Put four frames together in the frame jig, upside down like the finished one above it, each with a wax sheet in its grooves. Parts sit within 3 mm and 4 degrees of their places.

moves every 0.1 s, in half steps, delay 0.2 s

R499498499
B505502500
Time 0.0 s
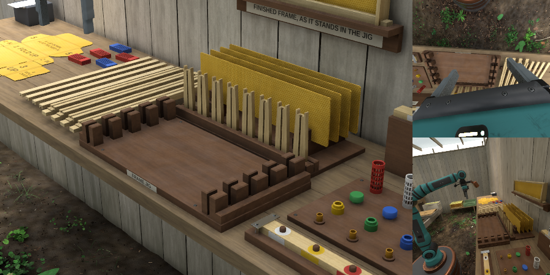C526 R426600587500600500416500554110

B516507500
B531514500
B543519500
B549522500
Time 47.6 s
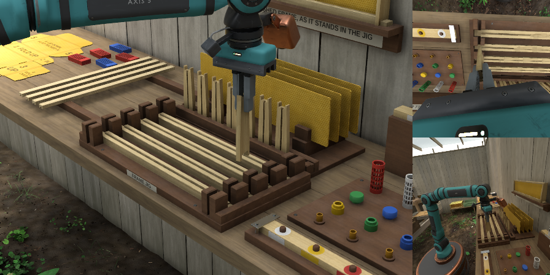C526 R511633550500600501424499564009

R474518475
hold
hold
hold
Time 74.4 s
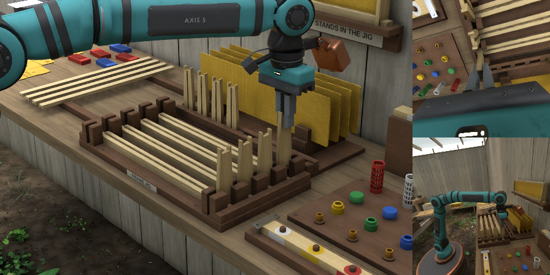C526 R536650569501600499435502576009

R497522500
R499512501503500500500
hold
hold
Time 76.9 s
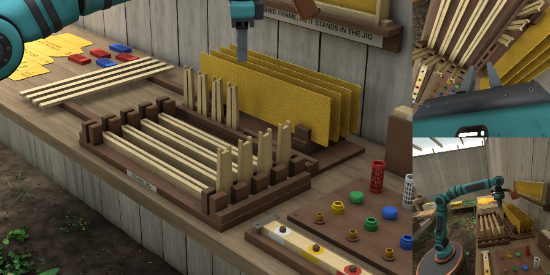C526 R513625611500600500510500600026

R420534635500568500500
R421538633503568500500
R423542632503566500500
R426548623501558501500
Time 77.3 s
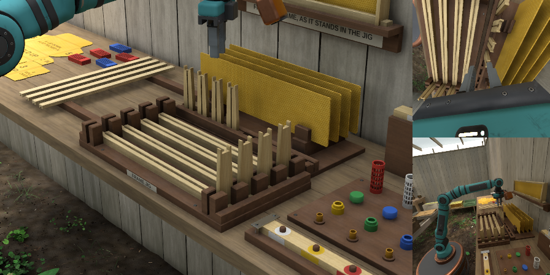C526 R500631634500600499548501588026

R433550613501546501500
R448550584501528501500
R466546554500514500500
R485532524
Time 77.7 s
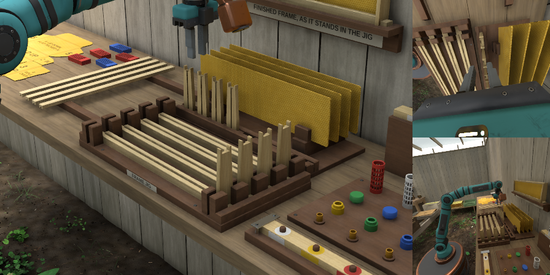C526 R488640655500600500574500568026

hold
R497502500
hold
hold
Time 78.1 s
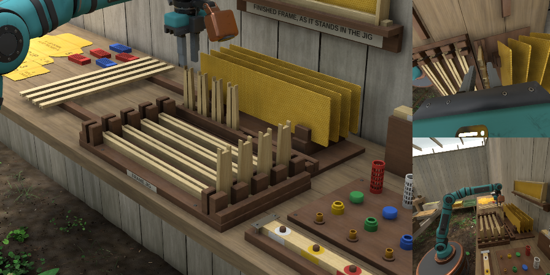C526 R485645660500600499576500565026

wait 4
R500522497
R500546497
R500562497
R499556499
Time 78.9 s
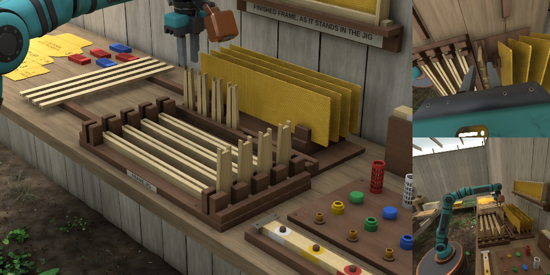C526 R485647660500600500576500565026

R499536499
R497516500500502500474
hold
hold
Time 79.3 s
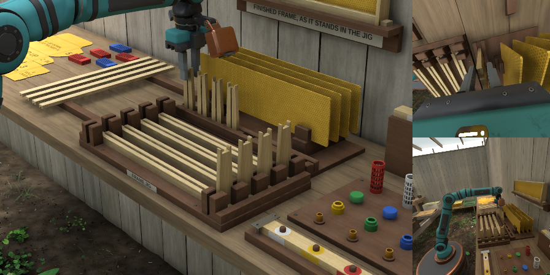C526 R485656660500600500576500565026

hold
R499494499
R499474499
R497446497501498499500
R491410494501494499500
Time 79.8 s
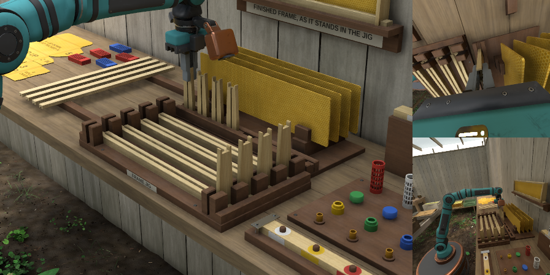C526 R485656660500600499576501564009

R484386490501486499500
R467390479500466500500
R450410468500448500500
R435438458500434500500
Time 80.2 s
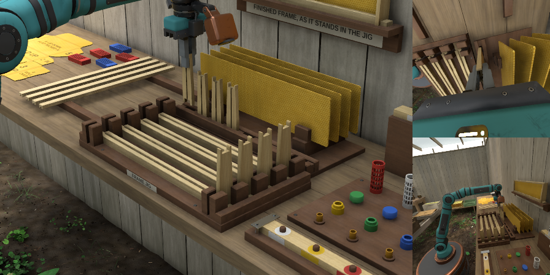C526 R484642659500600500573500568009

R425456451500428500500
R421472447500426500500
R419482445500426500500
R416492445500426500500
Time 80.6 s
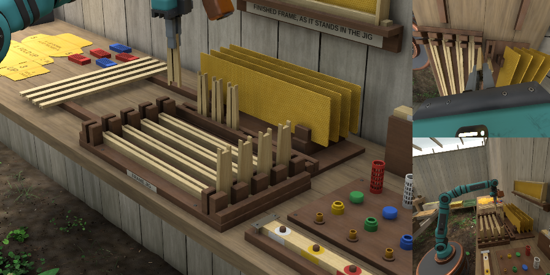C526 R473631652500600500543500591009

R416498445500426500500
R416502445500426500500
R418504444500426500500
R416506445500426500500
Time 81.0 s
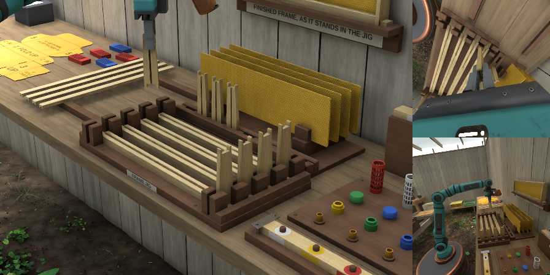C526 R459630643500600500500500600009

R416506445500426500500
R415510444500430500500
R418514444500436500500
R429520452501454501500
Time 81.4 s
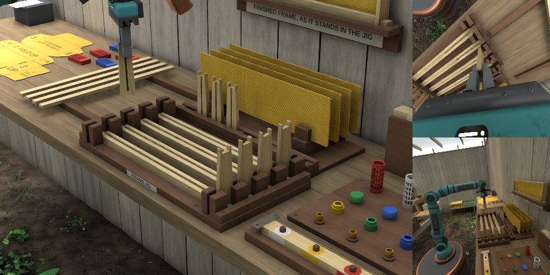C526 R446632634501600500457500590009

R448524465500474503500
R470520479499490501500
hold
R496502496500498500500
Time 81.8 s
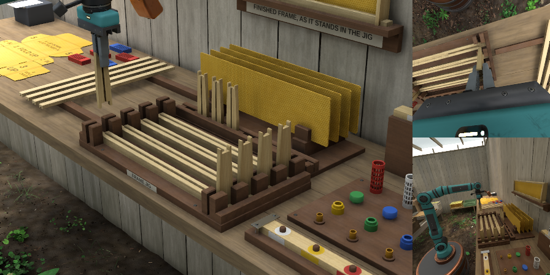C526 R434636626500600500436500577009

hold
hold
hold
R500508500
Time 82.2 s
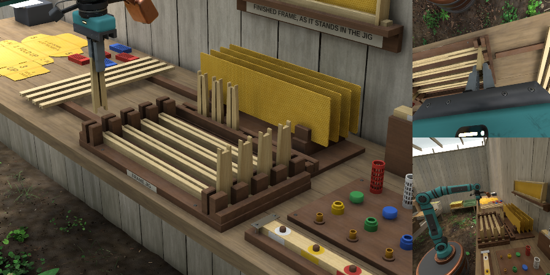C526 R434637626500600500435500576009

R500518500
R500526500
R500526497
R500526497503502500500
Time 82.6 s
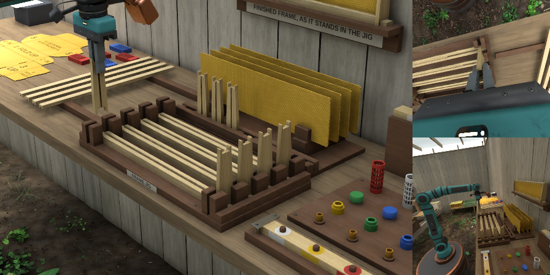C526 R434639626500600500435500576009

R500528497
R499530499503500503500
R497532500503500503500
R497534500
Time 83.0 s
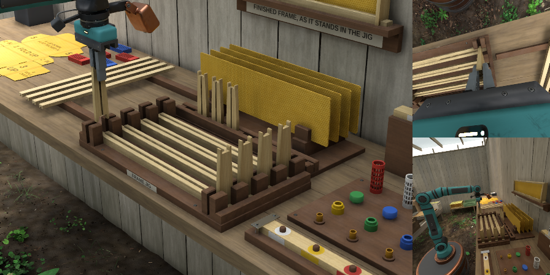C526 R434643626500600501435499576009

R497534500
R497532500
R497532500500500500500
R497526500499500499500
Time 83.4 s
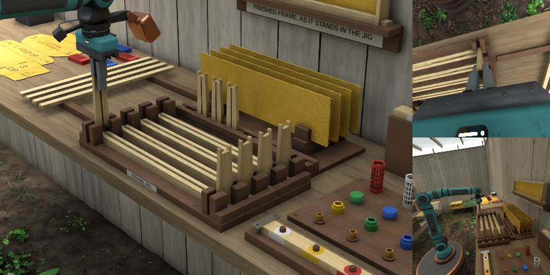C526 R434649626499600501435498576009

R499522499499500499500
R499522499499500499500
hold
R499518499
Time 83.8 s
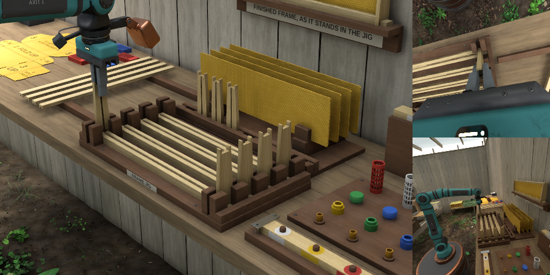C526 R434652626500600501435500576010

hold
hold
R499498499
R499484499
R497482497
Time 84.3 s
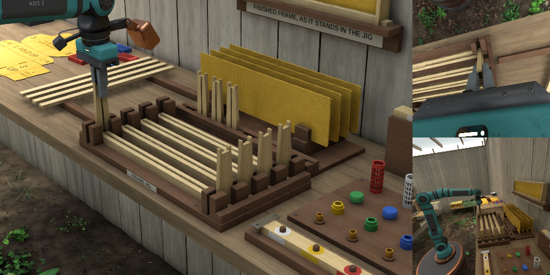C526 R434653626501600501435500576009

R497482497
hold
hold
hold
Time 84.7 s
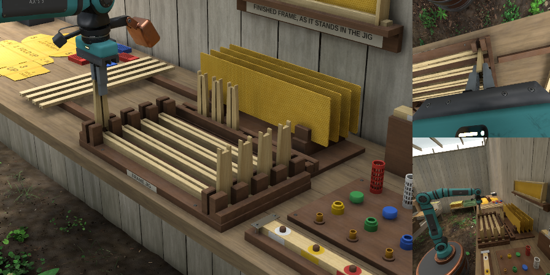C526 R434651626500600500435500576009

R496500499503500500500
R493504499506500500500
R493510499
R494516500504500501500
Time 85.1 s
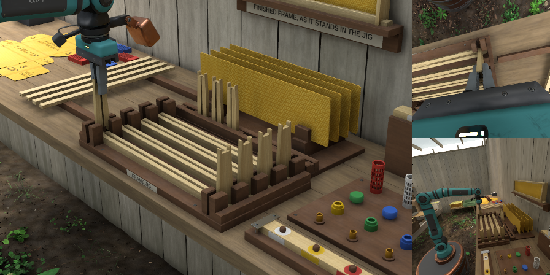C526 R434651626501600501435500576009

R497520500501500501500
R499520499500500500500
R499514499
hold
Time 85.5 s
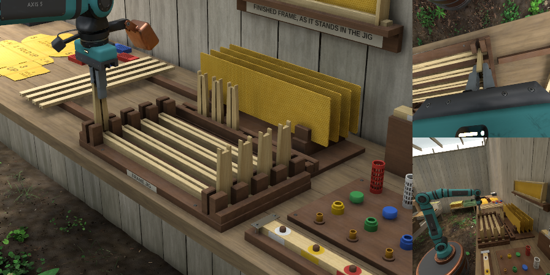C526 R433654626501600501435499576009

R499500499500500500500
hold
hold
R499496499500500500517
hold
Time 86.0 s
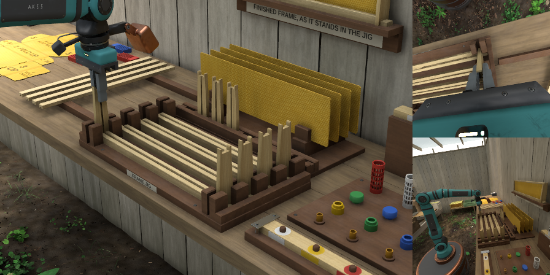C526 R433655626501600501435500576009

R499494499
R499490499
R499472499
R500448500500502500500
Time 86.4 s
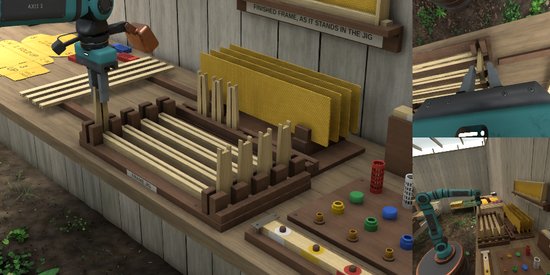C526 R433655626501600501435500576026

R508418503500512500500
R521400507500526500500
R542402514500546500500
R561420521500560500500
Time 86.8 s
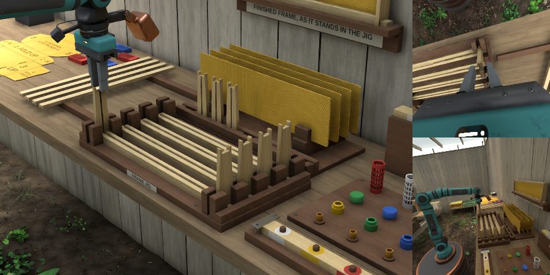C526 R435643626501600501439500580026

R578448529499568501500
R589468532500572503500
R595488535500572500500
R598498535500572500500
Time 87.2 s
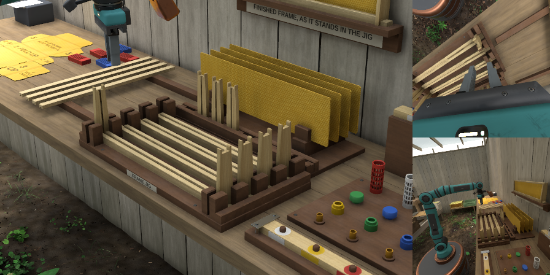C526 R446633631501600501472500596026

R596508536500572500500
R596514536500572500500
R594520536500572500500
R595522535500572500500
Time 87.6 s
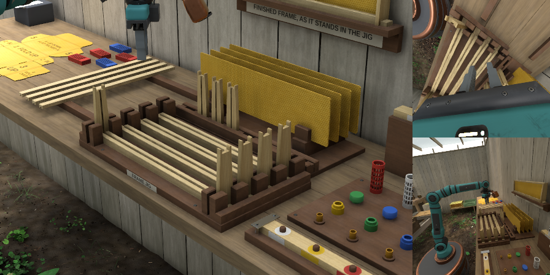C526 R463634637500600500515500599026

R594524536500572500500
R594526536500570500500
R592528535500566500500
R591530534500560500500
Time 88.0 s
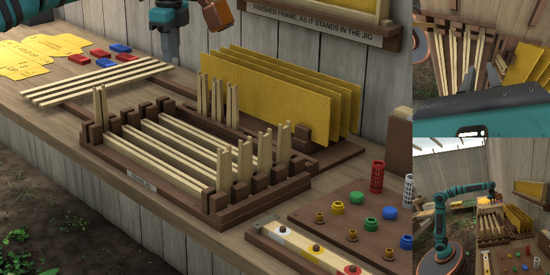C526 R479638644500600500554500584026

R572534527500542500500
R551534520500524500500
R526524511
hold
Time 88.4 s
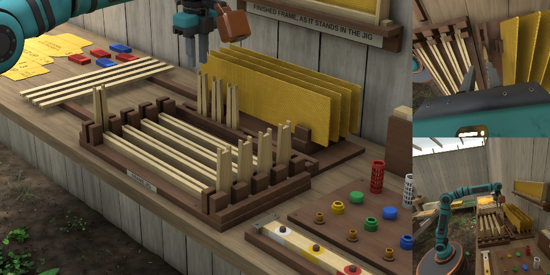C526 R493644649499600500576500565026

hold
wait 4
R496498499
hold
hold
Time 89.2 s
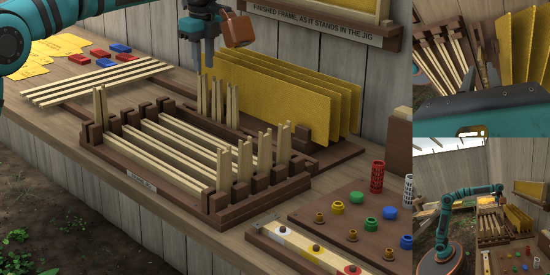C526 R494645649500600500576500565026

hold
R497522500
R497546500
R497560500
R499556499
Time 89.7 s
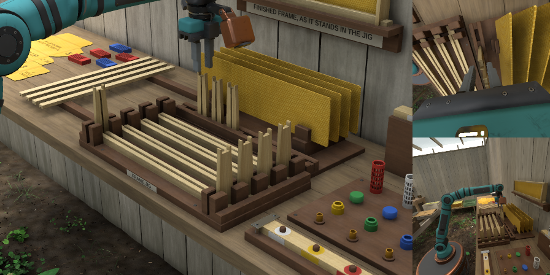C526 R494647649500600500576500565026

R499534499
R499516499500500500474
hold
hold
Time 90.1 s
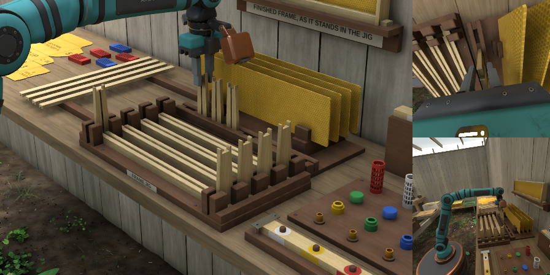C526 R494656649500600500576500565026

hold
R497494500
R497474500
R496448499
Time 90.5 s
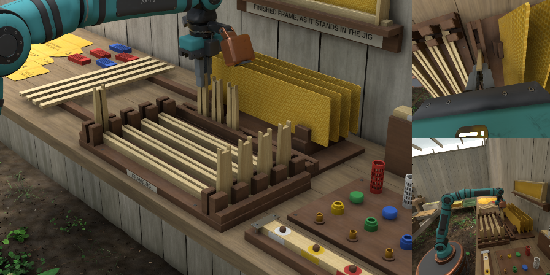C526 R494656649499600500576500565009

R490414496500496500500
R482396493500486500500
R466402489500466500500
R449424486500448500500
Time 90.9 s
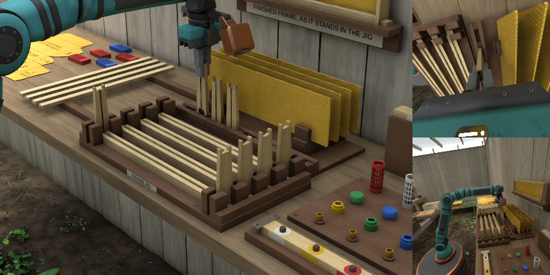C526 R493645649500600500575500567009

R435448481500434500500
R428464479501428499500
R424476478501428499500
R422484476500428500500
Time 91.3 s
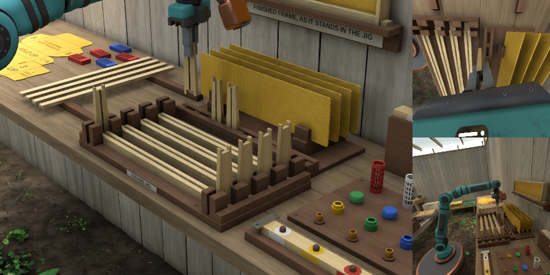C526 R484635646500600500548500588009

R421488478500428500500
R421492478500428500500
R422494476500428500500
R421498475500426500500
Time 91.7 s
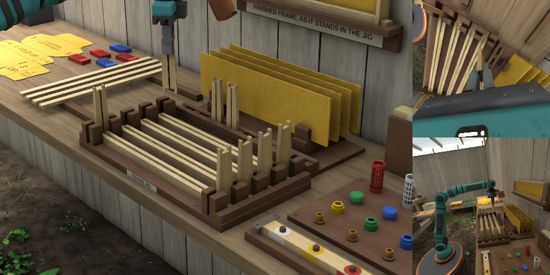C526 R471633643500600500507500600009

R422498476500426500500
R421500475501426501500
R419502476501428501500
R419506476501434501500
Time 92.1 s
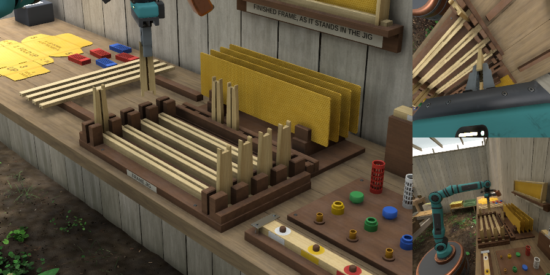C526 R458633639500600500464500593009

R431514479500452500500
R446520483500472500500
R467518487500488500500
hold
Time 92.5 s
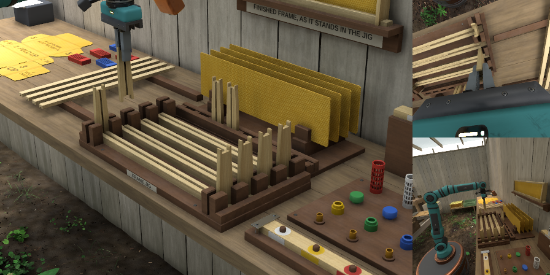C526 R446635635500600500437500577009

R494502497
hold
hold
hold
hold
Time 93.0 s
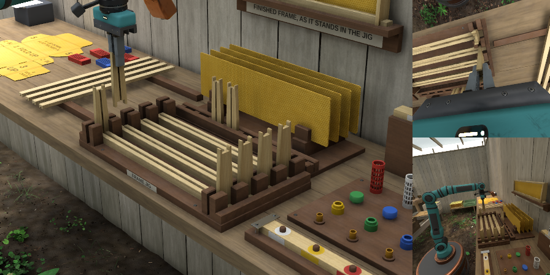C526 R444637635500600500435500576009

hold
R500496497
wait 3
R499508499
R500518497
R500526497
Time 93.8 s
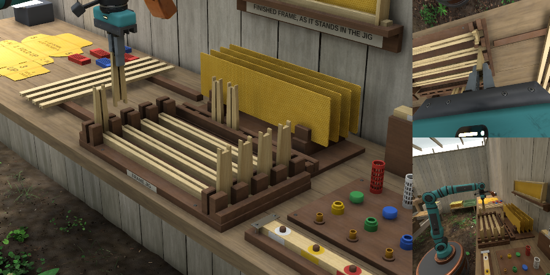C526 R444637635500600500435500576009

R500528497
R497528497501500501500
R499528499
R499528499503500503500
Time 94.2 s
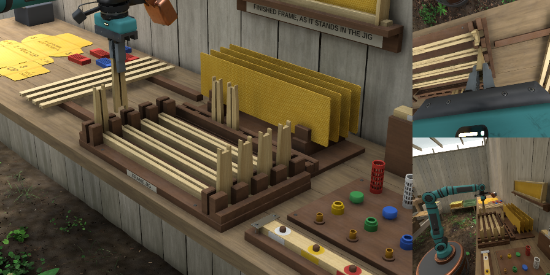C526 R444642635500600500435500576009

R497532500503500503500
R497534500
R497534500
R497532500500500500500
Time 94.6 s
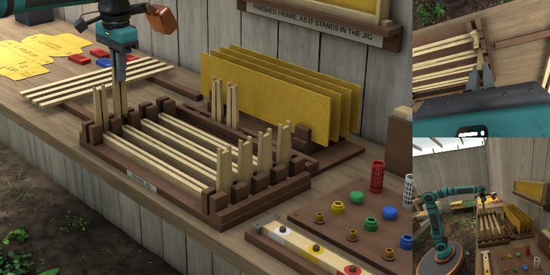C526 R444647635499600501435498576009

R497532500
R499528499499500499500
R500534500
R500534500497500500500
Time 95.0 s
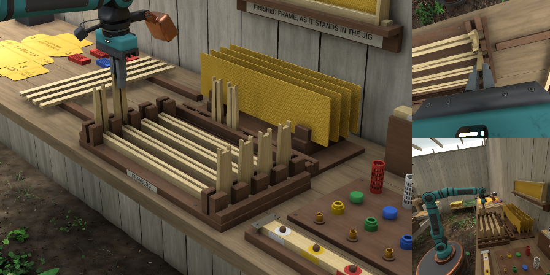C526 R444650634500600501435499576009

hold
hold
hold
hold
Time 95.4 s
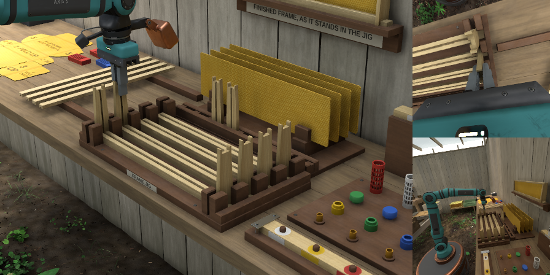C526 R444655635500600499435500576009

hold
hold
R499496499500500500517
hold
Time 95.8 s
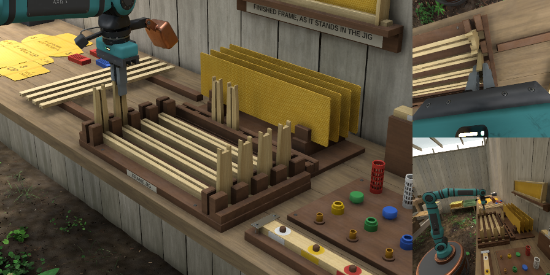C526 R444655635500600500435500576009

R499494499
R499490499
R500472497
R501448499500502500500
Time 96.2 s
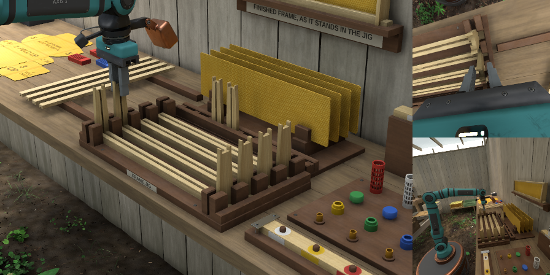C526 R444654635500600500435500576026

R504418499500512500500
R511396500500526500500
R528394500500544500500
R544404501500558500500
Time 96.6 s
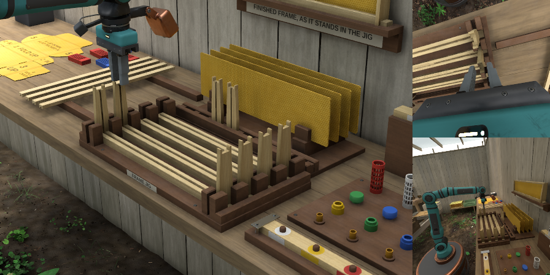C526 R445643635500600500440500580026

R565428503500568500500
R582450505500572500500
R593476505500572500500
R599494505500572500500
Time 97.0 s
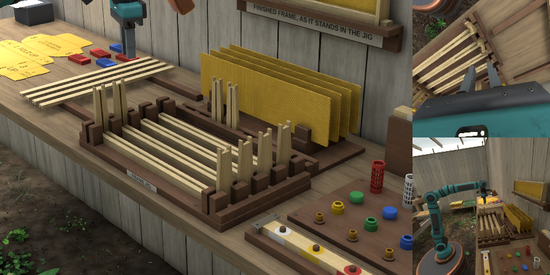C526 R454630635500600500472500596026

R599510505499572499500
R599520505499572499500
R596528505499570499500
R596532505500570500500
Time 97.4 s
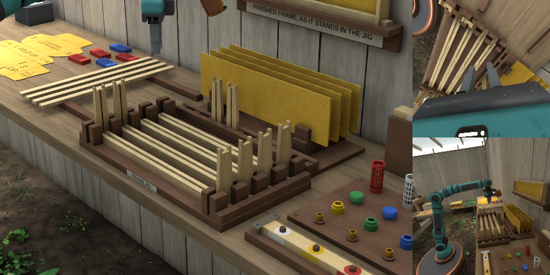C526 R471630637500600500515500599026

R596532505500570500500
R596534505500570500500
R595538507499568499500
R591542505499560499500
